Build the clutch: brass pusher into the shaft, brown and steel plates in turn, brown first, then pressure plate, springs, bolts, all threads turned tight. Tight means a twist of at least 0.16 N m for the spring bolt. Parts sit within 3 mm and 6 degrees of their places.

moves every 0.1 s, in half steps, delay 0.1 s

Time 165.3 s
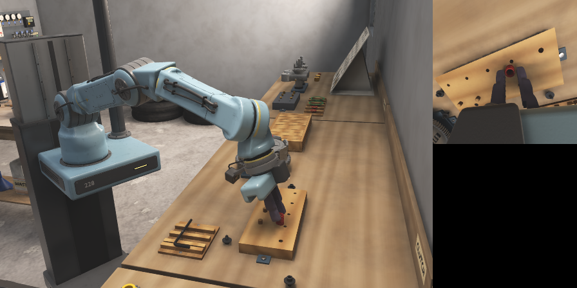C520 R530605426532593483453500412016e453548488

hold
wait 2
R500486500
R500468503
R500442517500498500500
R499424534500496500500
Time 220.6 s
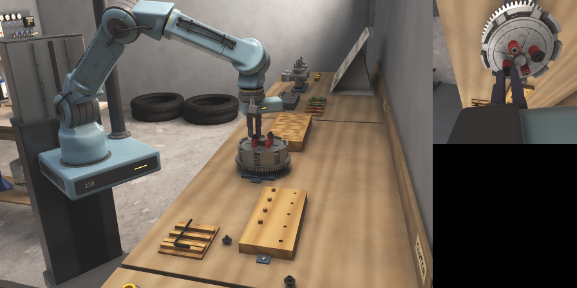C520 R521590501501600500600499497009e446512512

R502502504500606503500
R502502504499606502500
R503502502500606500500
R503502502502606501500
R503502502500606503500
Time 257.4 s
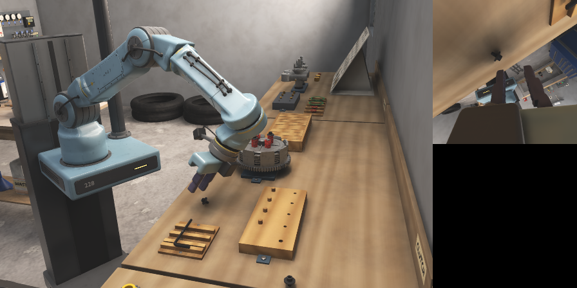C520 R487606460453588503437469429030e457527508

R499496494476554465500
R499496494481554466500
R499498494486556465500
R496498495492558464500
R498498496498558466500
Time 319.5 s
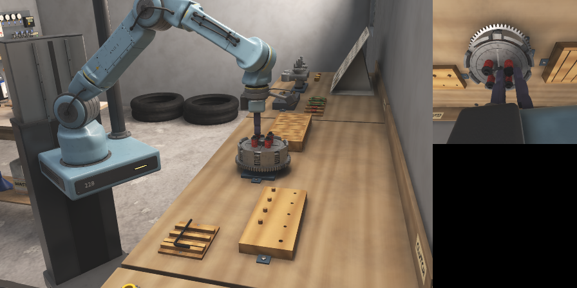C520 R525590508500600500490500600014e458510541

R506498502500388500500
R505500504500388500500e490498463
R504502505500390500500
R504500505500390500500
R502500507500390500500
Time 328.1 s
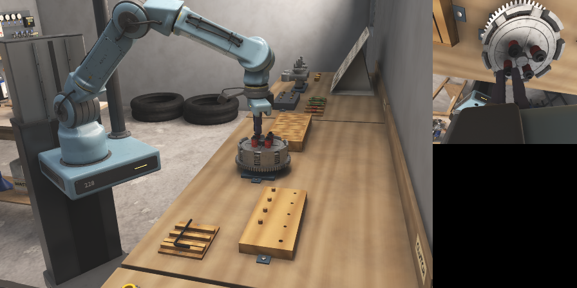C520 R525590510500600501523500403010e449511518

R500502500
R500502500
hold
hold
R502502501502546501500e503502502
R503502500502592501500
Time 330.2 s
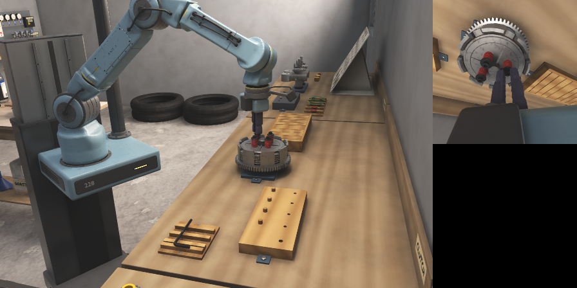C520 R525590508500600500486500599009e458510541

R497504500500614500500
R496504502500608500517
R497502500500574500500e506502519
hold
R500500497498468499500
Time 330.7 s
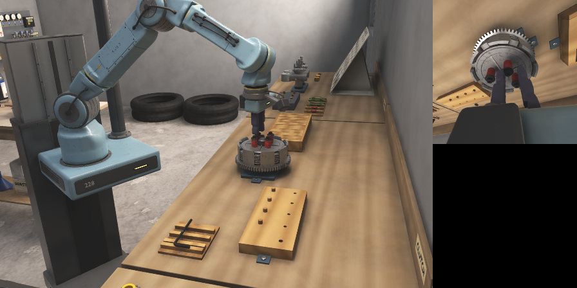C520 R525590508500600500559500581026e460511547

R504500495500418500500
R505498494500396500500
R506498495500392500500
R510498497500392500500
R511500498500392500500
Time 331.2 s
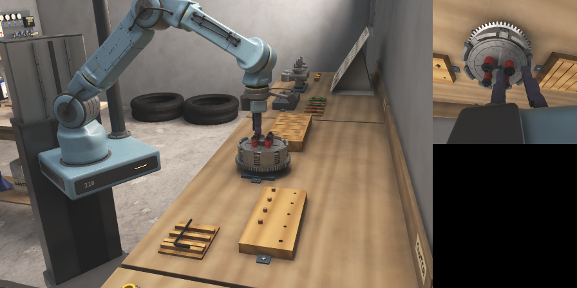C520 R526590507500600500471500596026e458510539

R512502501500392500500
R510500503500392500500
R508500506500390500500
R504500511500392500500
R502500514500392500500e490502470
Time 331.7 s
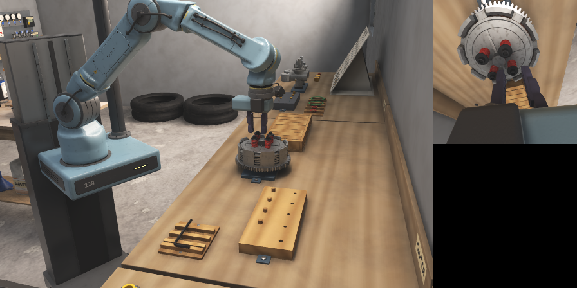C520 R528590508500600500403500524026e456511532

R500500513500392500500
R497502510500392500500
R496504512500392500500
R493506510500392500500
R490506507500394500500
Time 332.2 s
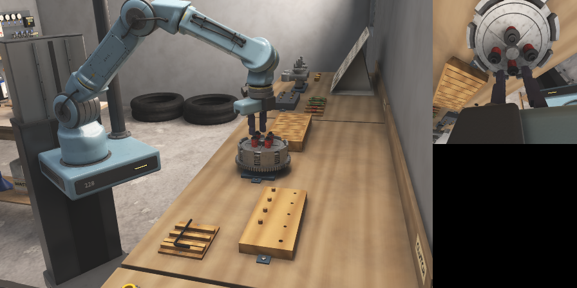C520 R528591511500600500430500428026e453511525

R489506504500392500500
R490504500500394500474
R492502497500428500500
hold
R503500500500530500500
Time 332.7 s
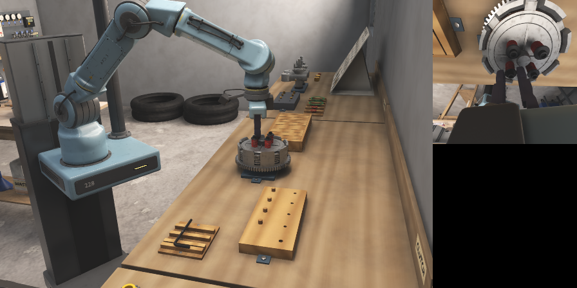C520 R525592511500600500496500400018e451511520

R506500499500576500500
R508502499500596500500
R507502498500600500500
R506502495500600500500
R506502495500602500500e510502517
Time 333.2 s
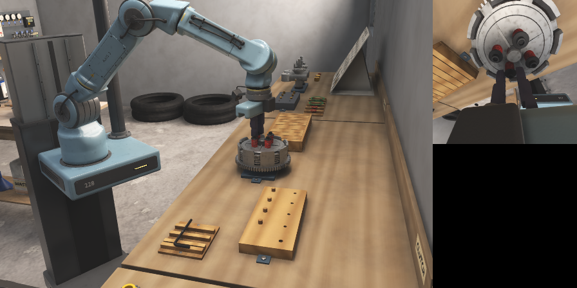C520 R527592511500600500422500437018e454511526

R505502494500602500500
R503502492500602500500
R500502493500602500500
R500502493500600500500
R498502493500594500500
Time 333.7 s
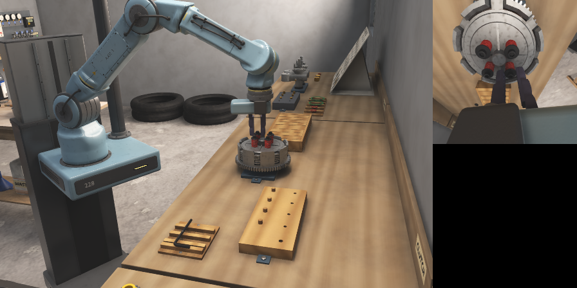C520 R527592509500600500404500530018e456511532

R499502494500580500500
R496502495500576500500
R496502495500574500500
R495502496500576500500
R495502496500576500500
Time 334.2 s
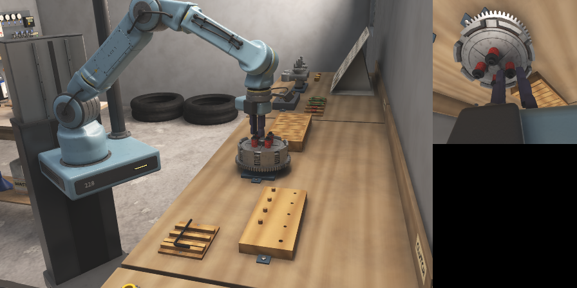C520 R526592507500600500450500587018e458511537

R495502496500576500500
R494502498500576500500e504498515
R494502498500576500500
R494502501500572500500
R496502499500550500500
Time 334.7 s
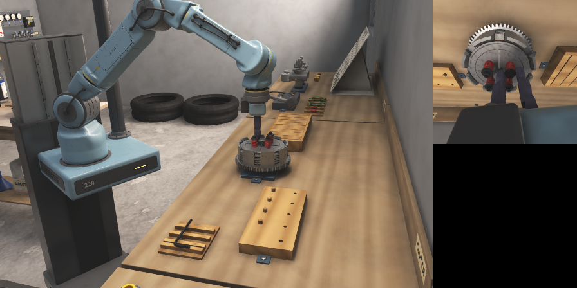C520 R525592507500600500519500598018e459511543

hold
hold
R498502499499520502500
R497502500499536502500
R498502499500526500500
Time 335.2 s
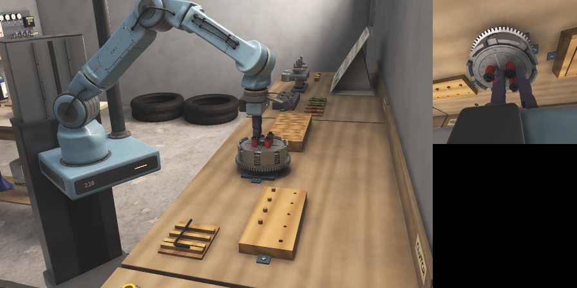C520 R524592507500600500540500592018e460511545

hold
hold
R500502500500500500510
R500502500500500500505
hold
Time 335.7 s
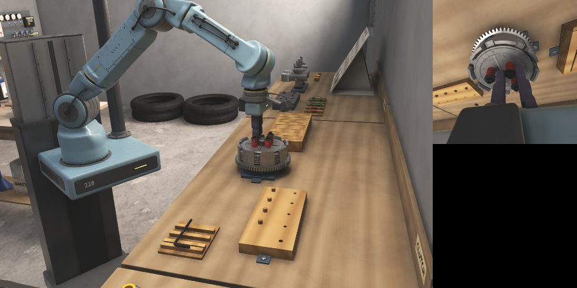C520 R524592507500600500543500590023e460511545

hold
R500498500
R500488497
R500474497498496499500
R502454497498474499500
R507440500500446500500
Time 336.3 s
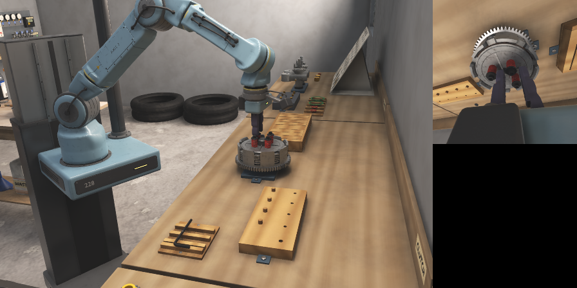C520 R524588507500600500540500592023e458509545

R513434500500420500500
R516440502500406500517
R524450501500406500500
R529464501499416502500
R529482501500438503500
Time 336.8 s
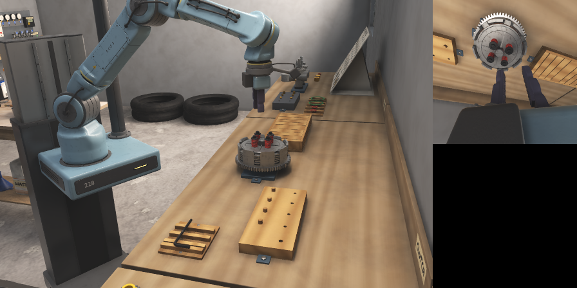C520 R529572507501600500464500593038e456508539

R526494502500462500500
R516502499500484500500
hold
hold
R500502500500500500500
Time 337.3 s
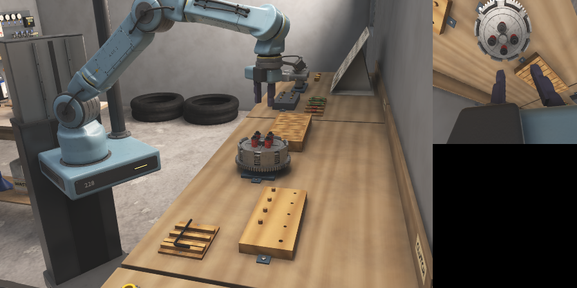C520 R533571507500600500442500581040e459511537

hold
hold
hold
hold
hold
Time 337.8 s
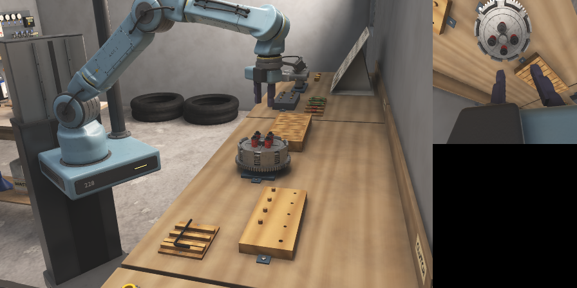C520 R533571507500600500442500581040e459512537

hold
hold
hold
hold
hold
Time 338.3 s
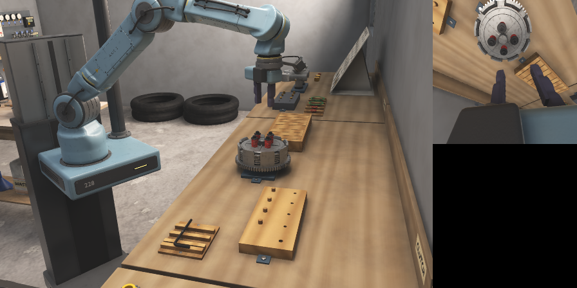C520 R533571507500600500442500581040e459512537

done
